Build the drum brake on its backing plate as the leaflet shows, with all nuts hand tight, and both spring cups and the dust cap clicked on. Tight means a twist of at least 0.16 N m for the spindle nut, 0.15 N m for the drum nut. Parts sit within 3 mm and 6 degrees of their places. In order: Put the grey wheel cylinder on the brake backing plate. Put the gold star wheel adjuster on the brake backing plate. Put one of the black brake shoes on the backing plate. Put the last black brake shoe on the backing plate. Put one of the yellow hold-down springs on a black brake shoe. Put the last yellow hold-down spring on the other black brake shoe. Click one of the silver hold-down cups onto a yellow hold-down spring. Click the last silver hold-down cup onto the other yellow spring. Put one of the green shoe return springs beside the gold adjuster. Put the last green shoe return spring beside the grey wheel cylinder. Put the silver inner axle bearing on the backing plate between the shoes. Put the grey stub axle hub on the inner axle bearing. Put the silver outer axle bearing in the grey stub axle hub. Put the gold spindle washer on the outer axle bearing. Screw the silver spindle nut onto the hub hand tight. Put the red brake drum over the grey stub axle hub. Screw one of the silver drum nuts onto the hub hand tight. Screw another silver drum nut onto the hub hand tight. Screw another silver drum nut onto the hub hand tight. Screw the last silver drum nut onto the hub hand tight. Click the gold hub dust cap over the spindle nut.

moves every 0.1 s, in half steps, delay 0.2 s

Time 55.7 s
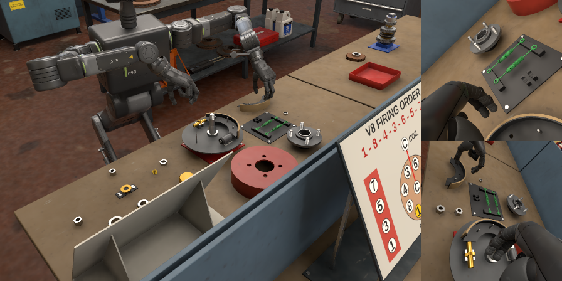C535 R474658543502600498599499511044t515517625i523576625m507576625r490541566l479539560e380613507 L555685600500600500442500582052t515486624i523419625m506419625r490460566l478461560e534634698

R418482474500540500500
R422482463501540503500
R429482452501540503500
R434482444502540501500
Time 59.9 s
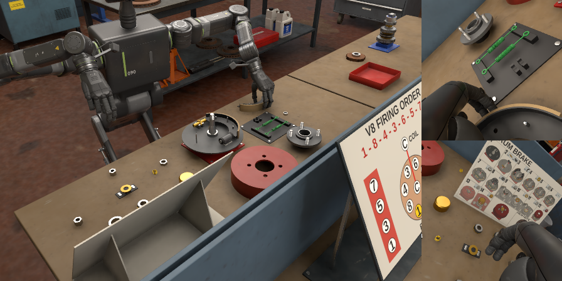C535 R420646503500600500553500416044t515517625i523576625m507576625r490541566l479539560e330616521 L554696600500600500442500581043t515483624i523424625m506424625r490460566l478461560e534634697

Lt500496500i500505500m500504500
Lt500496500i501500500m500504500
Li500502499m500502499r500500499
Lt501485497i499508498m500506498r500500497l501500498
Lt502475493i498513497m500511496
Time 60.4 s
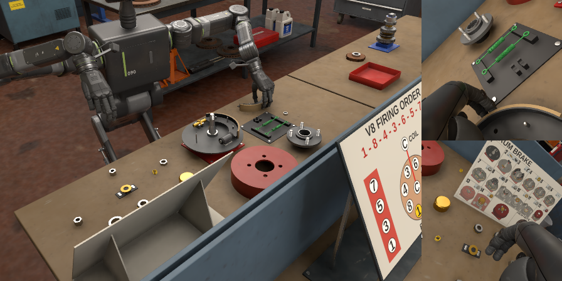C535 R420646503500600500553500415044t515517625i523576625m507576625r490541566l479539560e330616521 L554696599500600500442500581035t515479625i524428626m506429625r490460566l478461560e534634697

Lt503473492i498514497m500513496r500500497l501500497
Lt503472491i498515496m499514495r500500497
Lr500500497l501500497
Lr500500497
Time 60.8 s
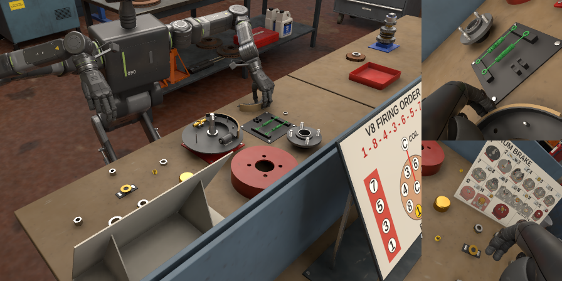C535 R420646503500600500553500416044t515517625i523576625m507576625r490541566l479539560e330616521 L554696600500600500442500581032t515477624i523430625m507430625r490460563l479461558e534634697

Lr500500497l500500498
Lr500499497l500500498
L500496500
L500488500r500499498l500499498e499506504
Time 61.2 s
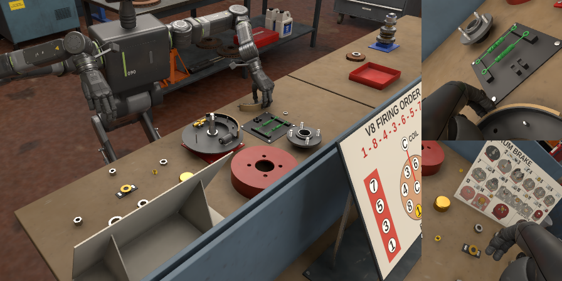C535 R420646503500600500553500416044t515517625i523576625m507576625r490541566l479539560e330616521 L554696600500600500442500582032t515477624i523430625m506430625r490460559l479461554e534634697

L500474500e497506507
L498452499
L499432497t502472491i499516496r500499499l500499499
L495410496500502500500
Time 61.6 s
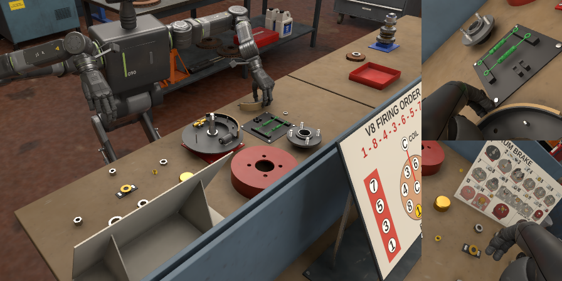C535 R420646503500600500553500415044t515517625i523576625m507576625r490541566l479539560e330617521 L554693600500600500442500581032t516477624i523430625m506430625r490459557l478460552e534635698

L490394487500506500500
L473396470500516500500r499498499l500499499
L458410449500526500500
L444432435500534500500
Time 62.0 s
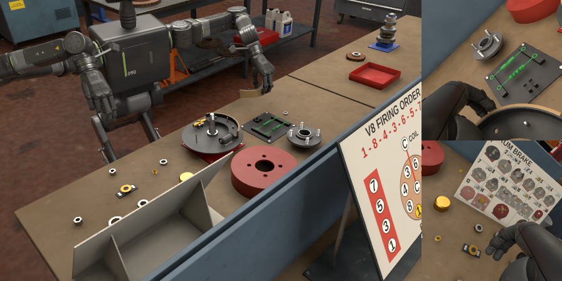C535 R420646503500600500553500415044t515517625i523576625m507576625r490541566l479539560e330617521 L553678599500600500443500582032t515477624i524430625m506430625r490458556l478459551e534634698

L437446425500538500500
L435458425502540501500
L436458423500540500500e538488410
L434458422500540500500e533482408
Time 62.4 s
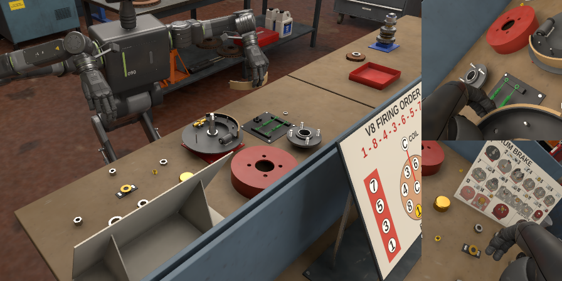C535 R420646503500600500553500415044t515517625i523576625m507576625r490541566l479539560e330617521 L542663585500600500465500594032t515477624i524430625m506430625r490457556l478458551e541634686

L435458425500540500500
L435462427500540500500
L435466425498540499500
R499498502 L435476425498538499500
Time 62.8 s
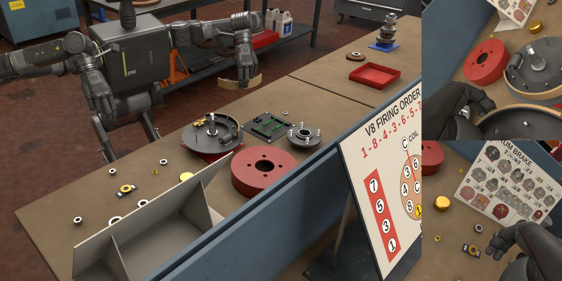C535 R420646503500600500553500415044t515517625i523576625m507576625r490541566l479539560e330616521 L529655570500600501492499600032t515477624i524430625m506430625r490457556l478458551e548631668

L435488425500538500500
L436504427500538500500e498492409
L436514427500540500500
L436518427497540501500
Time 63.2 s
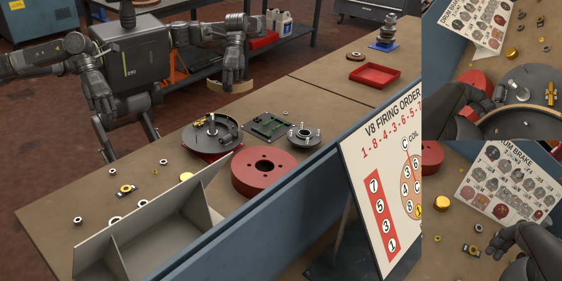C535 R420646502500600500553500415044t515517625i523576625m507576625r490541566l479539560e330616521 L516652554501600501519499598032t515477624i524430625m506430625r490457556l478458551e551629648

L435520427497540501500
L436520427498538499500
L436522427500538500500
L436524427500540500500
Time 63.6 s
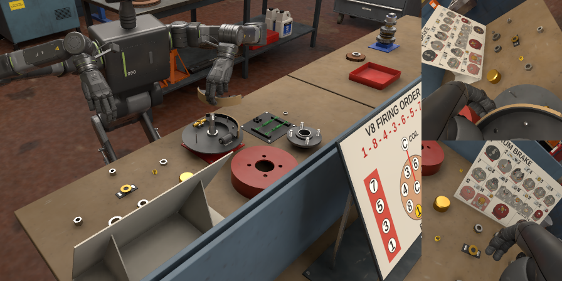C535 R420646502500600500553500415044t515517625i523576625m507576625r490541566l479539560e330616521 L504656539500600500546500589032t515477624i524430625m506430625r490457556l478458551e549630629

L438532430500538500500e458516410
L446550440498532499500e462524427
L459568456497524501500e471534450
L479568477497514501500
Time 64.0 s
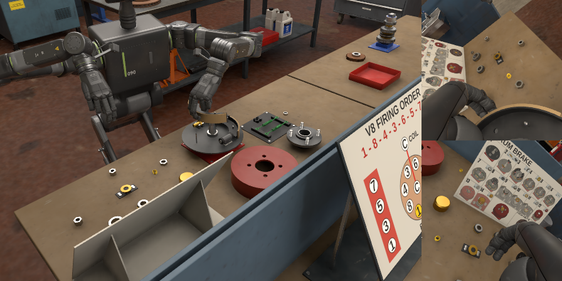C535 R420646502500600500553500415044t515517625i523576625m507576625r490541566l479539560e330616521 L491663524501600501568499574032t515477624i524430625m506430625r490457556l478458551e541633610

L492552493
L499530502
L501510503500500500500
hold
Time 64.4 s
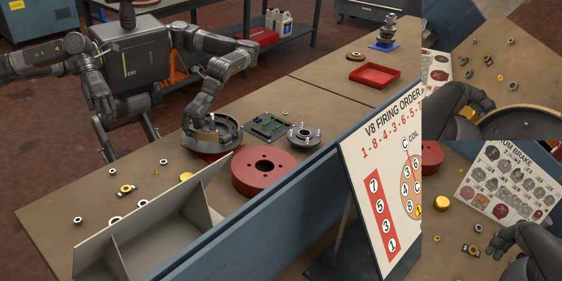C535 R420646502500600500553500415044t515517625i523576625m507576625r490541566l479539560e330616521 L487675519500600500574500567032t515477624i524430625m506430625r490457556l478458551e537640603

hold
hold
hold
hold
L501494507
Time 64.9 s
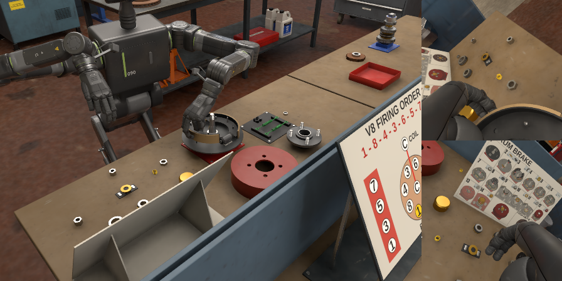C535 R420646502500600500553500415044t515517625i523576625m507576625r490541566l479539560e330616521 L487676519500600500574500567032t515477624i524430625m506430625r490457556l478458551e537641603

hold
hold
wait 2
L499498502502502501500
L501500503504502501500t501472491m500513496
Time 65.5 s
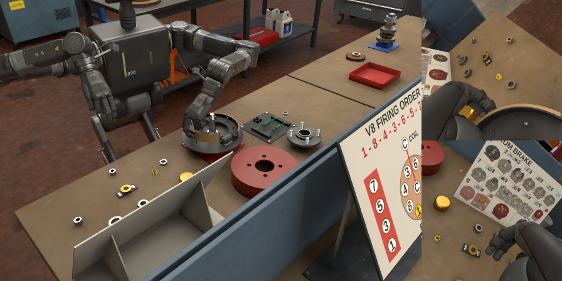C535 R420646502500600500553500416044t515517625i523576625m507576625r490541566l479539560e330616521 L487676519500600500574500567032t515477624i524430625m506430625r490457556l478458551e538641604

L501504503
L501508503
L501510503
L501510503
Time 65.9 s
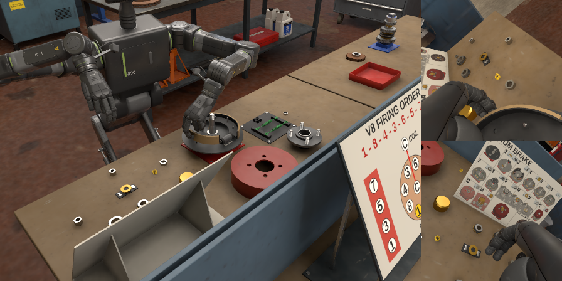C535 R420646502500600500553500415044t515517625i523576625m507576625r490541566l479539560e330616521 L487677519500600502574499567032t514477624i524430625m506429625r490457556l478458551e537641603

L501508503
L499508502
L499506502
Lt504472491m500514495
